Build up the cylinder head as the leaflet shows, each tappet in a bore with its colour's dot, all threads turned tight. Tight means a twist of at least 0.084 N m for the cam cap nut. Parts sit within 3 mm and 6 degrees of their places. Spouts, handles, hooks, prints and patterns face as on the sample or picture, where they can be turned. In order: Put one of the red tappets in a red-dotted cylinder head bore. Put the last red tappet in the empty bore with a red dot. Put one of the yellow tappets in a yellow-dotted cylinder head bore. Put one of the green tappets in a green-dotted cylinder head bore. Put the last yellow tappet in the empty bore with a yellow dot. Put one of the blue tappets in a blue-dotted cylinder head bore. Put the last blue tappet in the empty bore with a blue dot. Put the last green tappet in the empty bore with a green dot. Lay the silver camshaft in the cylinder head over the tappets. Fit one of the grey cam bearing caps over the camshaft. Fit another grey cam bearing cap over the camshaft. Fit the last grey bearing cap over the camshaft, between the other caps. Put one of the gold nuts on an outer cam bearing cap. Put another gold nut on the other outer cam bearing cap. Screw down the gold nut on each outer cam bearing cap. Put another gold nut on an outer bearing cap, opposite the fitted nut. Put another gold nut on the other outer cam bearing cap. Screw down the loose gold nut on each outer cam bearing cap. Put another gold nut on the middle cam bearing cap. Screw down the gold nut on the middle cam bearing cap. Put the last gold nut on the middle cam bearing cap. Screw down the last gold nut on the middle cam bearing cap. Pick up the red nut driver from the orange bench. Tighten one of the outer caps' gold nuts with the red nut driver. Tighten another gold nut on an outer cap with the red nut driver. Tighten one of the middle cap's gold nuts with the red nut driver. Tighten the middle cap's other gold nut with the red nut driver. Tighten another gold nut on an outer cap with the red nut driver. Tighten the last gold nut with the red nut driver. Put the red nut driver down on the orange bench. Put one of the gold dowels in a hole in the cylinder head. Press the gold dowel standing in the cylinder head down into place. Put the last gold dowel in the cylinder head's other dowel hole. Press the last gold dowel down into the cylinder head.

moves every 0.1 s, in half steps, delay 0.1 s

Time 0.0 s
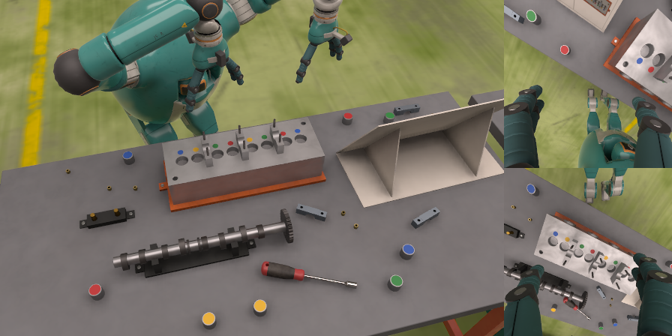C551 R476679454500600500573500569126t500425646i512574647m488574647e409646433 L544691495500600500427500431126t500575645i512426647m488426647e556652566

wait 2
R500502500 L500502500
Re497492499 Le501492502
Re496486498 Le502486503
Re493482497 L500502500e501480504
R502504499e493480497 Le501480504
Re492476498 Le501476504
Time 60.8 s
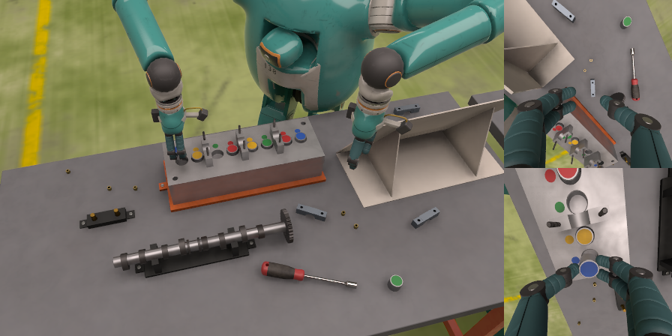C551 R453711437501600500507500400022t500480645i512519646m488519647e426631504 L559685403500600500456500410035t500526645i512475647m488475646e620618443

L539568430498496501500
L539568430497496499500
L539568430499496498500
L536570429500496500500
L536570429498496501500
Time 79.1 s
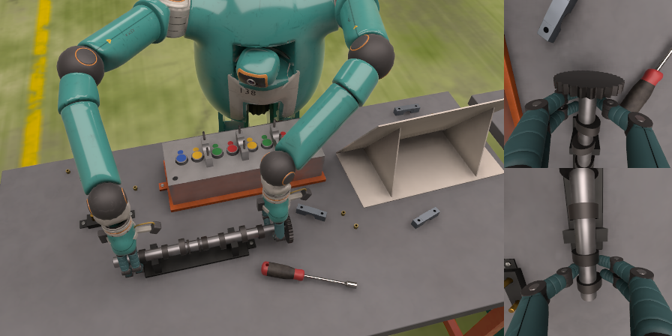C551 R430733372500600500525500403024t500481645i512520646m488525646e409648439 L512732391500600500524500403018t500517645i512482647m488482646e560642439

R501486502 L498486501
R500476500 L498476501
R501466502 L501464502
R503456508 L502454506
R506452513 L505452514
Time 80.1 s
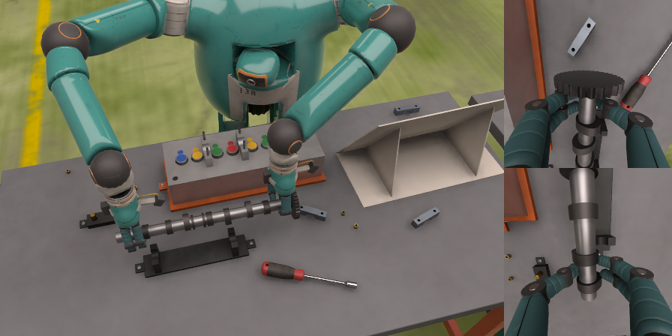C551 R435717384500600499525500403025t500481645i512520646m488525646e401635447 L517716403500600499524499403018t500518645i512482647m488482646e571625445

R528464573e475466534 L530464572e539446532
R528466573e475472531 L530464572e534448535
R527462571e476474533 L528460570
R528464573e481476530 L530464572
R528462570e483474531 L530464572
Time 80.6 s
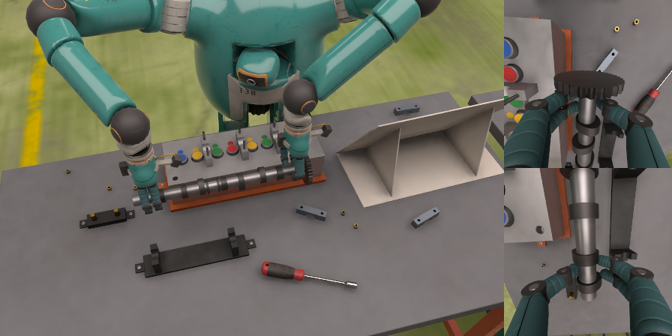C551 R443708403500600499525500403025t500481645i512520646m488525646e395627456 L525707422500600499524499403018t500518645i512483647m488482646e582612455

R528464570e485480527 L531464571
R528464570e486480526 L531464571
R528464573e490482524 L530464572
R528466573e489482522 L531466573
R530472572e494482519 L531472573
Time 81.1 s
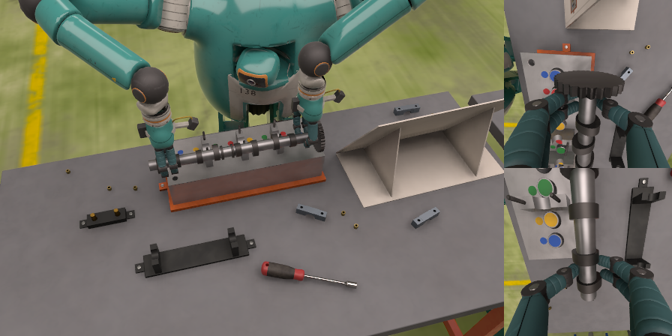C551 R451700422500600499525499403025t500481645i512520646m488525646e391622463 L533699441499600499524499403018t500518645i512483647m488482646e593603467

R528484570e496486512 L531484571
R523494562e498488508 L527492561
R519502550e501492502 L522502550
R513506533e502496499 L515506536
R507504517e501498497 L509504520
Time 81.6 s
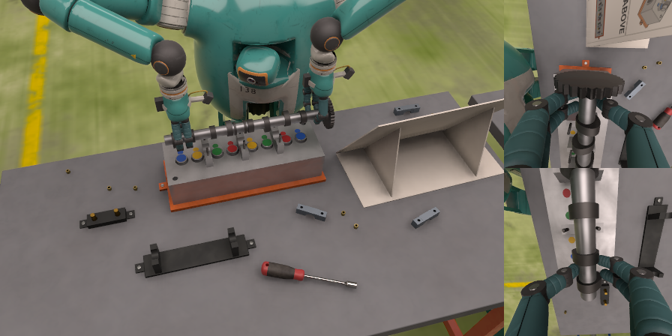C551 R457699438500600500525500403025t500481645i512520646m488525646e391619465 L540699456499600499523499403018t500518645i512483647m488482646e600599475

R502500506e503502501
R498498501 L501496502
hold
R499492498
hold
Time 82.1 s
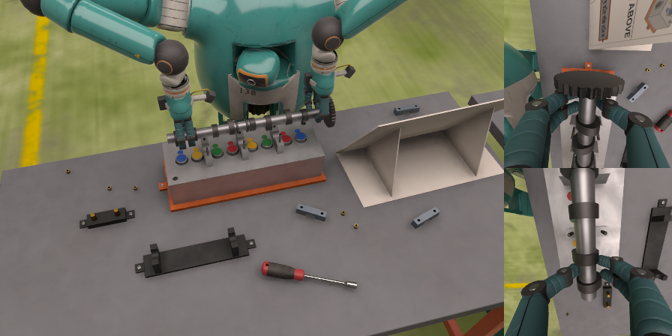C551 R458700439500600500525500403025t500481645i512520646m488525646e391619465 L540699457500600499523499403018t500518645i512483647m488482646e600600475

hold
hold
R498502497 L502500499499500498500
R498506497499498498500 L500506500497500499500
R497514495497498499500 L500514500497500499500
R497518495 L499518498
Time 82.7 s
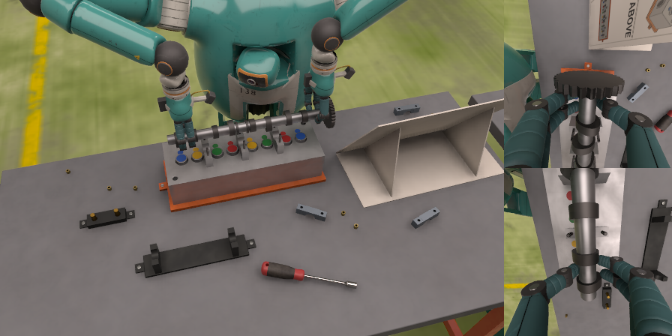C551 R458702438501600499525499403025t500481645i512520646m488525646e391620465 L540701457500600498524498403018t500518645i512482647m488482646e599600474

R498522497 L502520499499500498500
R498522497 L502520499
R498520497 L503520501
R497520499 L501520502
R497520499e507502493 L501520502
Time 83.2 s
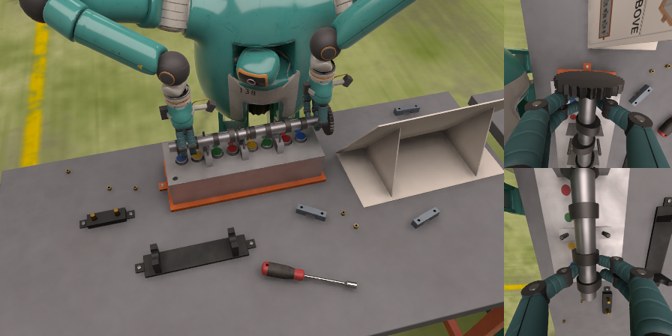C551 R458708438500600499525499403025t500481645i512520646m488525646e392622462 L540708457500600497524497403018t500518645i512482647m488482646e596602470

R499520498 L503518501
R498518497 L502516499
R496518498 L503516501
R496512498 L502510499
L502504499
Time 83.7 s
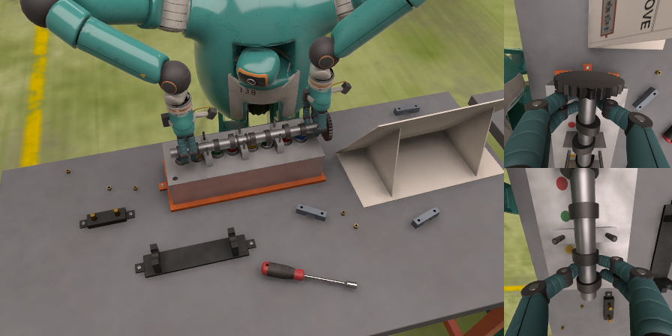C551 R458713438501600499526498403024t500481645i512519646m488525646e393623460 L540712457500600497524497403018t500517645i512483647m488482646e594603467

hold
R498504497
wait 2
R496508498t500510497i500491498m500491498
Rt500499500i500499500m500499500
R496506498t500499500i500502500m500502500
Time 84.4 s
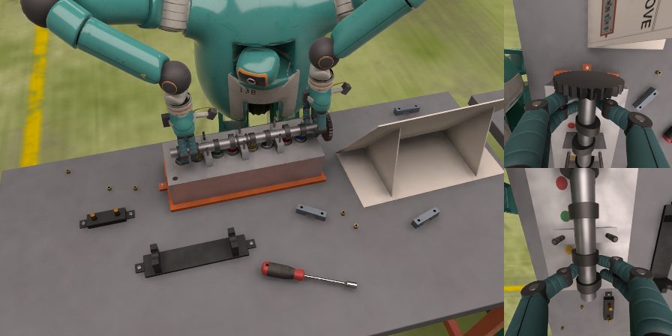C551 R458714438501600498526498403025t500480645i512519646m488525646e393624460 L540713457500600497523497403018t500517645i512483647m488482646e594604467

R499504498500502500500t500498500i500504500m500503500
Rt500497500i500505500m500504500 Lt500480491i500517493m500517494
R500500500t500490500i500509500m500507500
Rt500486500i500513500m500511500
Rt500488500i500511500m500507500
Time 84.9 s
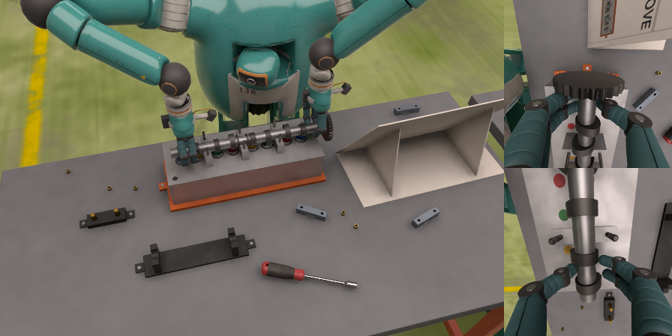C551 R458714438501600498525498403039t500472645i512527647m488531647e393624460 L540713457500600497524497403017t500517645i512483646m488482646e594604467

Rm500503500
hold
hold
Ri500501500
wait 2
R500496500
R500492500
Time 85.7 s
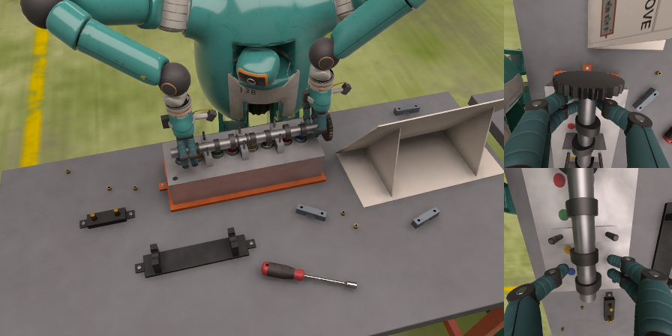C551 R458714438501600498525498403056t500463645i512536646m488536647e393624460 L540713457500600497523497403017t500517645i512483646m488482646e594604467

R500484500
R500474500
R500466500
R500464500
R500470500
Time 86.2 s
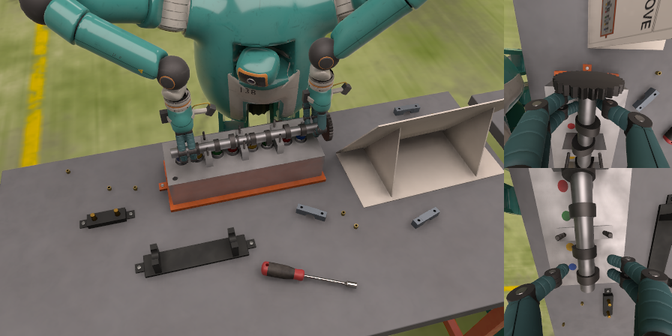C551 R457708438501600498525498403056t500463645i512536646m488536647e391622463 L540713457500600497523497403017t500517645i512483646m488482646e594604467

R500480500
R500490500
hold
hold
hold
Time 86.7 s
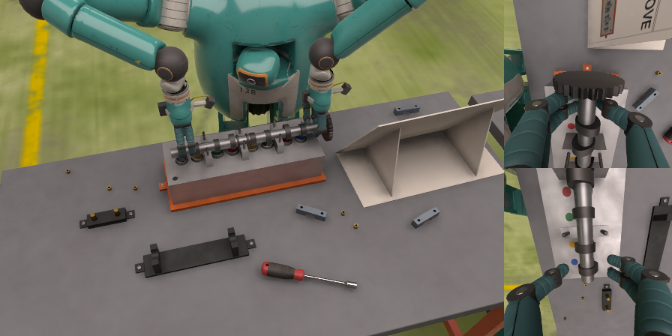C551 R458704438501600498525498403056t500463645i512536646m488536647e391621464 L540713457500600497523497403017t500517645i512483646m488482646e594604467

hold
hold
hold
R500502500
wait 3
R500492500t500491500i500509500m500508500 L500504500t500490496i500509497m500509497
R500484500t500483500i500517500m500517500 Lt500499500i500501500m500501500
R500476500i500516500 Lt500502500i500498500m500498500
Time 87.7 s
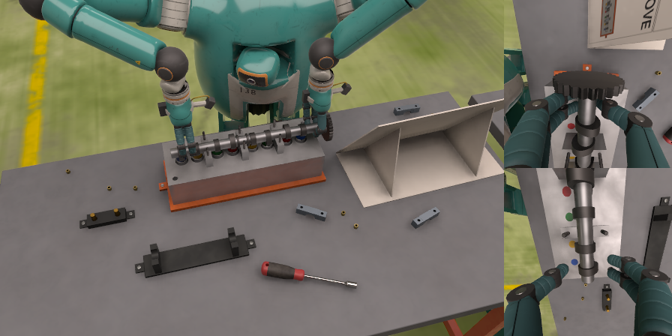C551 R458703438501600498525498403065t500458646i512540647m488540647e391621465 L540713457500600497523497403017t500517645i512483647m488482646e594604466

R500472500 Lt500503500i500497500m500497500
R500476500t500496500 L500496500t500504500i500496500m500496500
R500482500e501488509 L500490500t500508500i500493500m500492500
L500480500t500512500i500489500m500490500
L501470502m500492500
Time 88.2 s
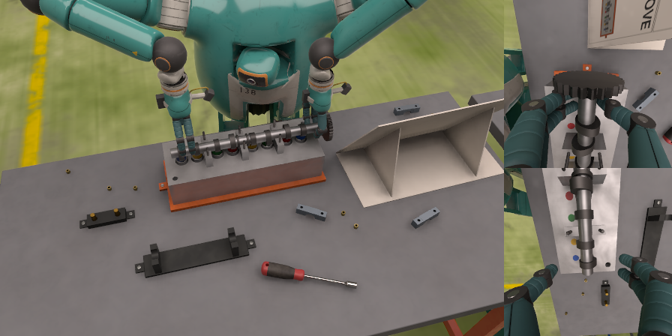C551 R457698438501600498525498403090t500446646i512553647m488553647e391619467 L540712457500600497524497403031t500524646i512476647m488476647e595603468

L500458500m500495500
L498452501
L500450500e515482533
L500452500
L500460500
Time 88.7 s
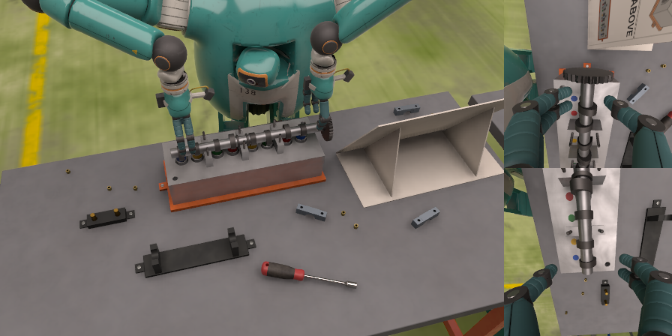C551 R458698438500600498525498403090t500446646i512553647m488553647e391618467 L540700457500600497524497403046t500532645i512469647m488469647e600599476

L500474500
hold
R500498500 L500498500
L500500500
hold
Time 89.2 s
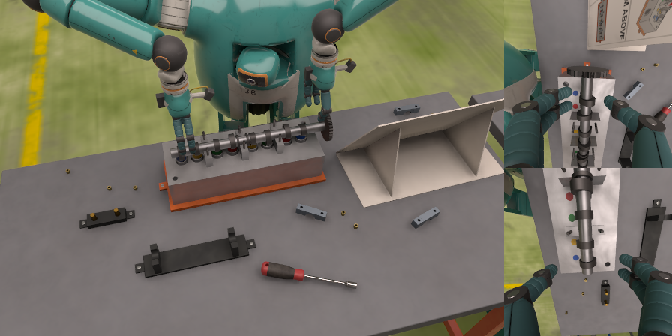C551 R458698438500600498525498403090t500446646i512553647m488553647e391618467 L540695457500600497524497403046t500532645i512469647m488469647e601599478

hold
hold
L500502500
hold
L500502500
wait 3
B498500505
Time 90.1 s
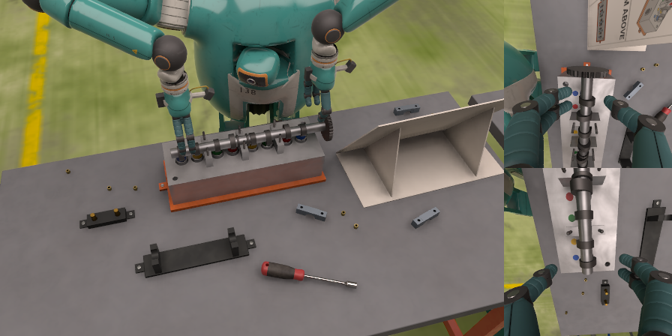C551 R458698438500600498525498403090t500446646i512553647m488553647e391618467 L540695457500600497524497403046t500532645i512469647m488469647e601599477

B491499519
B484498537
B479498548
B479498548
L500500500 B483498536
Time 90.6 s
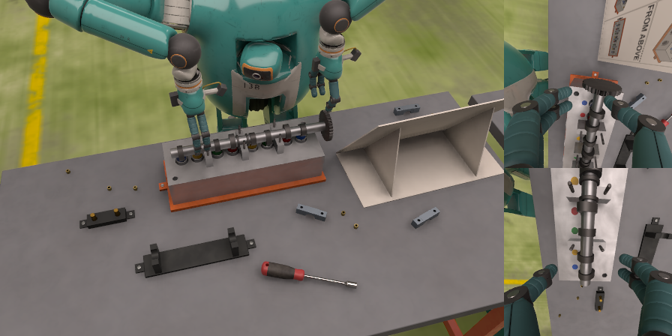C551 R468697441501600498537498407090t500446646i512553647m488553647e398618461 L547695471501600497536497407046t500532645i512469647m488469647e605599498

B492499518
hold
hold
hold
hold
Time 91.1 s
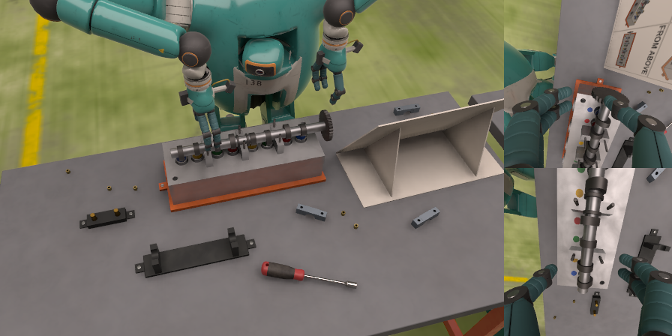C551 R470698441501600499540498408090t500446646i512553647m488553647e399618459 L548696473501600498539498408046t500532645i512469647m488469647e605599503

hold
L500500500
hold
hold
hold
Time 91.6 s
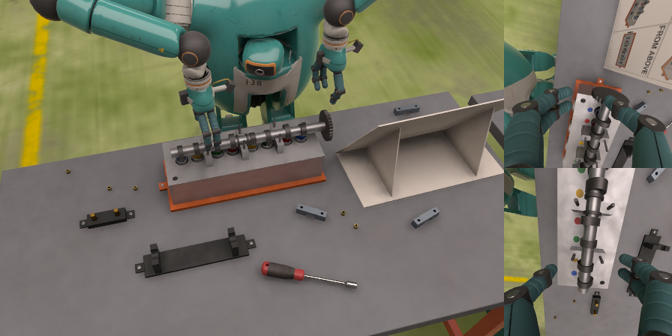C551 R470698441501600498540498408090t500446646i512553647m488553647e399618459 L548695473501600497539497408046t500532645i512469647m488469647e605599503

R509500496500496500500 L511502498500494500500t500503500i500497500m500496500
R522500490500492500500 L525504490500488500500t500512500i500488500m500488500
R544502482500486500500 L548506482500478500500t500520500i500481500m500480500e543530514
R562502474500480500500 L570508474501468502500t500518500i500482500m500482500e560542524
R578502466501474502500 L589514471501458502500e562544535
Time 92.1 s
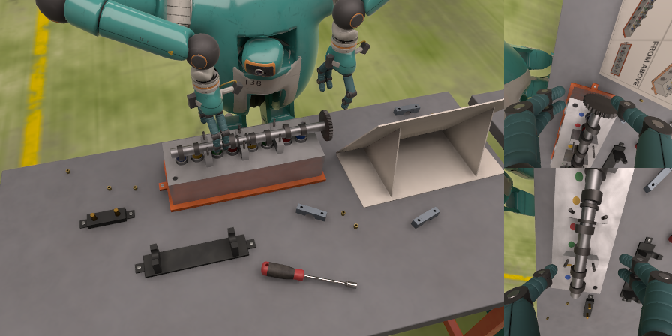C551 R478698438501600499549499413090t500446646i512553647m488553647e408617453 L558697470500600498553498415080t500550646i512452647m488452647e614604507

R588500462500470500500 L595516476500454500500e565550543
R591504462500468500500 L593524495500454500500
R588508462500470500500 L586530516500454500500t500501500e558554560
R585520464500470500500 L579538541500454500500i500499500m500499500e559560576
R580532465500472500500 L575544560500454500500e556574590
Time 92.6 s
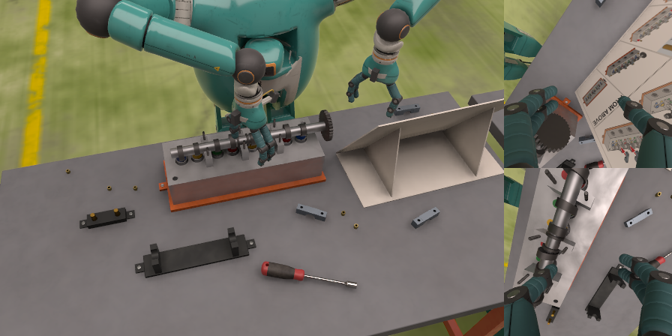C551 R502700427500600500572500430090t500446646i512553647m488553647e432619442 L582704471500600499584500446089t500554646i512447647m488447647e630619522

R578542466500474500500 L573546569500456500500
R572556468500474500500 L572548570502456499500
R571560469499476498500e574544481 L572546570502456499500
R569562470499476498500 L572546570502456499500
R569562470500476500500 L572548570500454500500
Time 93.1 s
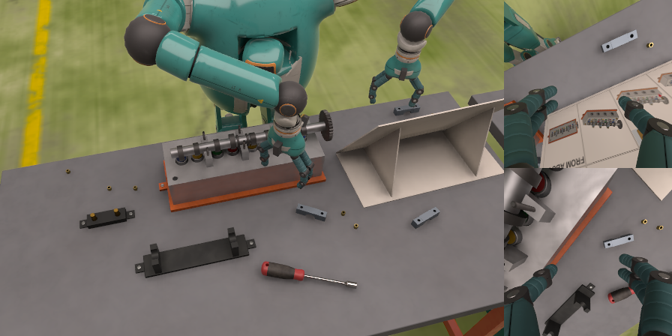C551 R522715418500600500586500449090t500446646i512553647m488553647e453631435 L602717490500600499599500485090t500554646i512447647m488447647e638639552

R567564471500476500500 L571550568502456499500
R560560474499480498500 L563548561502460499500e475524587
R549556476499484498500 L553546553502466499500e475504563
R532546483499488498500 L538538537502478499500e483498536
R518530490499492498500 L522528519500488500500e493492514
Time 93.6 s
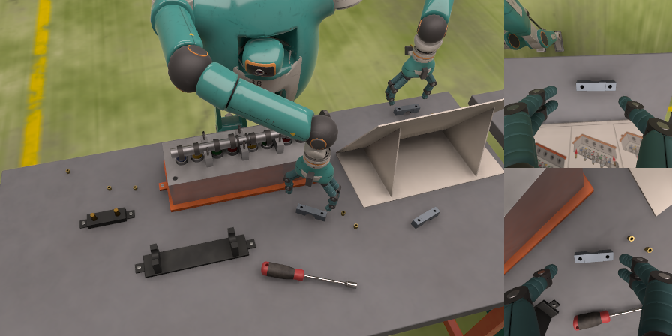C551 R537730412500600501594500465090t500446646i512553647m488553647e469647434 L618729505500600500598500518090t500554646i512447647m488447647e633645573

R508518497 L510518508500494500500e499488498
R503508498 Le501490494
R500504500 L500502500
hold
hold
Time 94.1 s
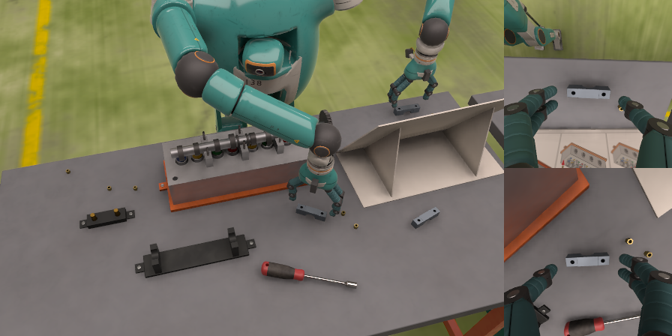C551 R538733411501600501594500467090t500446646i512553647m488553647e471649434 L619732506500600500598500521090t500554646i512447647m488447647e633644573

hold
R499506498 L499506498
R498512497 L501512497
R498524497499500503500 L502522496
R498530497 L504530495e510484472
R499532498 L501532497e510484469
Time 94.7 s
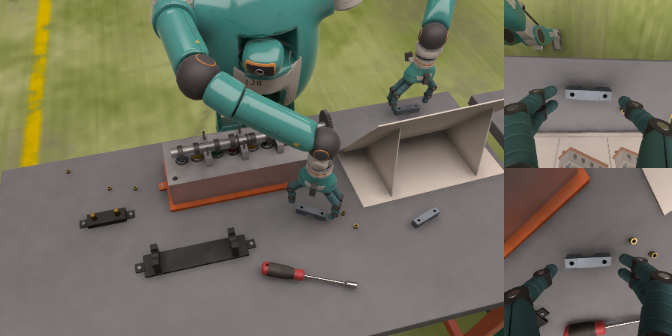C551 R537737411499600500594501466090t500446646i512553647m488553647e472651434 L619736505500600500598500521090t500554646i512447647m488447647e634642568

R500530500 L499530498e510490472
R500520500 L500520500e506492481
R500512500 L500512500
hold
hold
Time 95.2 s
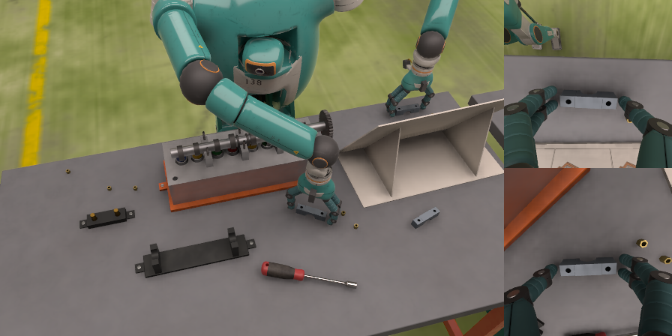C551 R537742411499600500594501466090t500446646i512553647m488553647e472655434 L619741505500600500598500521090t500554646i512447647m488447647e636640564

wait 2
Rt500508500i500491500m500492500 Lt500495500i500507500m500508500
Ri500490500m500490500 Li500510500m500510500
Rt500506500i500495500m500495500 Li500504500m500504500
Rt500501500i500496500m500496500 Lt500498500i500504500m500504500
Rt500497500i500498500m500499500 Lt500498500i500503500m500503500
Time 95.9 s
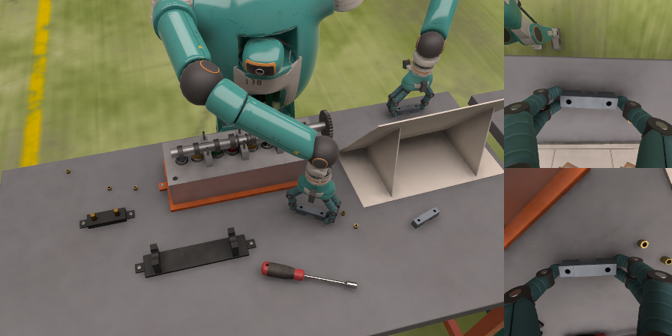C551 R537742411499600500594501466077t500452646i512545647m488545647e472654434 L619741505500600500598500521078t500549646i512455647m488455647e636640564

Rt500501500i500496500m500496500 Lt500497500
Rt500506500i500494500m500494500 Lt500499500
Rt500507500i500494500m500494500 Lt500497500m500502500
Rt500510500i500491500m500492500 Lt500494500i500505500m500505500
Rm500492499 Lt500491500i500507500m500507500
R500498500i500491499 L500498500
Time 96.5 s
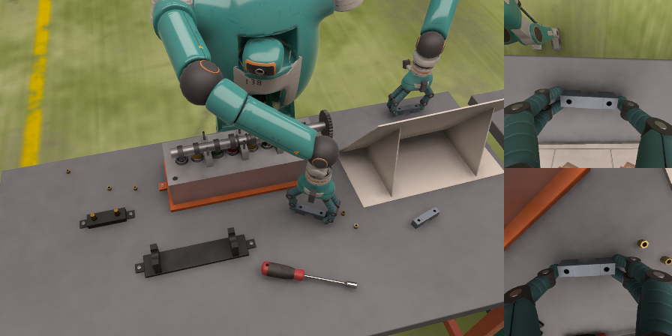C551 R537742411499600500594501466072t500452646i512543647m488540647e472654434 L619741505500600500598500521074t500548646i512456647m488457647e636640564

R500494500t500510499i500490499m500495499 L500494500t500490499i500508499m500508499
R496486501500502500500i500489499m500499500 L495486496500502500500
R487474499t500508499i500491499m500501500 L488476489500506500500i500509499
R472462495499504498500t500506500i500492500m500502501e468462493 L475466474500514500500i500512499m500502500
R454450493499508498500t500504500i500493499m500503500 L461456457500522500500t500494500i500508499m500498500
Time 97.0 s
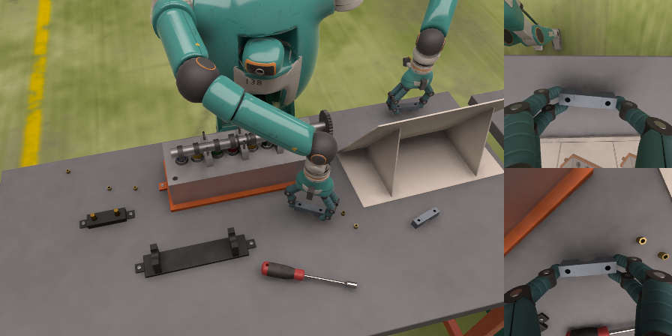C551 R534737410500600500594500465070t500454645i512545647m488538646e469650433 L617736502500600500599500516069t500546645i512455647m488463646e636640563

R437442490500512500500t500502500i500494500 L446452442500528500500t500496500i500507499m500496500
R426434487500514500500m500502500 L436448435500532500500t500497500i500506499
R421434486502514499500t500504500i500490499m500500501e422448502 L431448434500536500500t500498500i500505500m500496500
R419434488503514501500t500508500i500488499m500497500 L427448436500538500500
R419434488501516502500 L422448442500538500500t500496500i500509500m500501500
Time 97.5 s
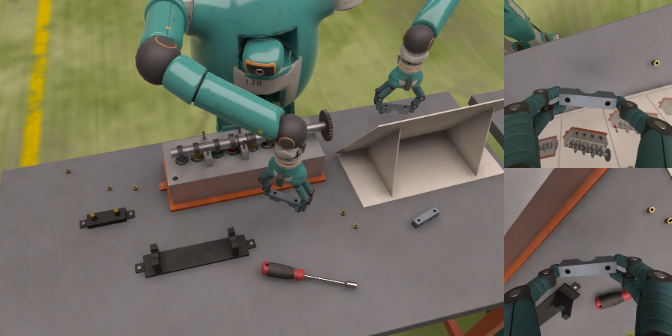C551 R515719407500600500589499454071t500453645i512544646m488539647e448636433 L599722485501600500599499485072t500546645i512454646m488459646e639636542

R419436488500516500500t500510500i500488500m500496500 L417448453500536500500t500492500i500512500m500504500
R419434488500514500500t500508500i500490500m500499500 L411448459498536501500m500505500
R422436488500514500500t500506500i500491500m500501500e432462525 L409448463498536501500t500490500i500512499e472464405
R433444490500512500500t500504500i500492500m500503500 L409448465500536500500t500491499i500509499m500502500e461458403
R447456493501508502500t500503500i500493500 L409448465500536500500t500494500i500508500m500499501e455458409
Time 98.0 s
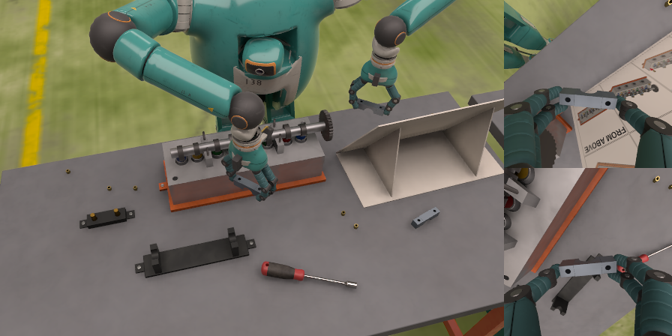C551 R494703404501600499581499442070t500454646i512545647m488537647e429626439 L575708474501600499588499452069t500546645i512455647m488463646e633627516

R465472495501506502500 L408450464501536502500t500496500i500507500m500497500e450464413
R483482497t500505500i500488499m500499500 L409448463501536502500t500497500i500507500e442464418
R494498499t500509500i500486499m500497500 L409456465500538500500t500498500i500506500m500497500e437468422
L408462464498538501500t500497500i500508500m500499500e432476425
Ri500489499 L408476464499538503500t500493500i500512499m500502500e426484427
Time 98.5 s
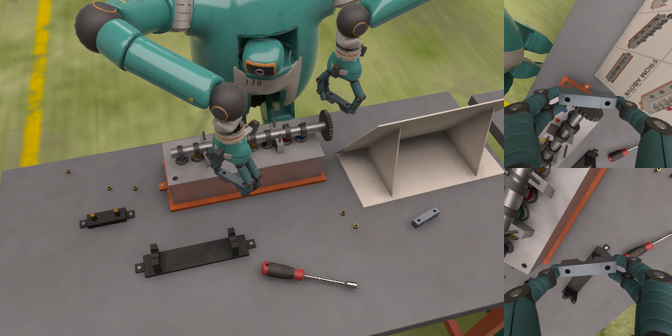C551 R489698403500600499580499440070t500454646i512544647m488537647e425624441 L550695465501600499566499425072t500546645i512455647m488460647e616618494

R500502500t500507500i500490500m500499500 L406490462501538502500t500491500i500513499m500504500e423492426
R500498500t500506500i500491500m500501500 L405496463500538500500t500490500m500504500
Rt500505500i500492500m500502500 L405500463498536501500t500491500i500510500m500502500
Rt500504500i500492499 L411506466498534501500t500494500i500508500m500499500
Rt500505500i500490499m500501500 L422512471498532501500t500495500i500507500m500497500
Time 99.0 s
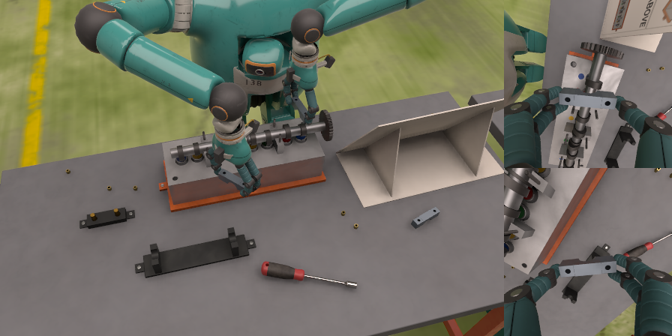C551 R489699403500600500580500440070t500454646i512545647m488538647e425625441 L525694455501600500537499407069t500545646i512455647m488463647e594619475

Rt500507500i500488499m500499500 L440516476498524501500t500497500i500507500m500497500
Rt500508500i500487499m500498500 L463516484498516501500
L480514492500508500500t500495500i500511499m500501500
Ri500490500m500499500 L493508497t500491499i500513499m500503500
Rt500507500m500501500 L500504500i500513499m500504500
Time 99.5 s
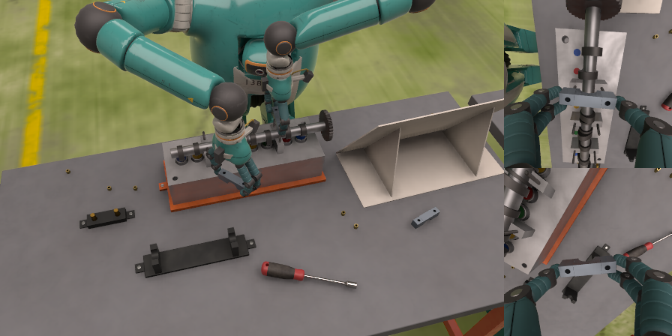C551 R489699403500600500580500440070t500453646i512544647m488537647e425625441 L515698451501600499524499403070t500546646i512455647m488462647e584622469

Rt500506500i500491500 Li500512499m500503500
Ri500491499 Lt500493500i500509500m500499500
Ri500488499 Lt500495500i500508500m500497500
Rt500507500m500499500 Lt500496500i500507500m500496500
Lt500497500i500506500
